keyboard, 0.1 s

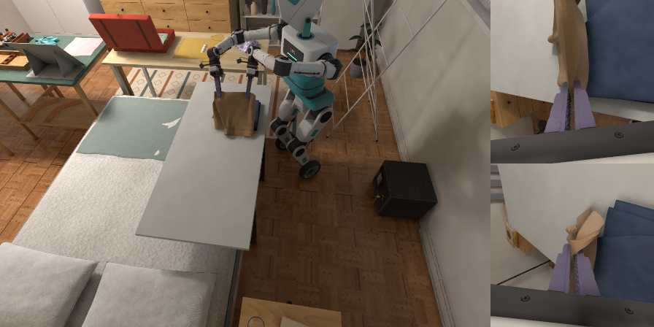R -207 1075 1347, 11 69 -71, 15 70 70, 7. L -33 1074 1328, -20 84 -51, 4 53 85, 7. Base. Camera 2039, -3 80 60, 100 4 0

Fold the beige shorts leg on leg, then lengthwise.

R> x2 L> x1
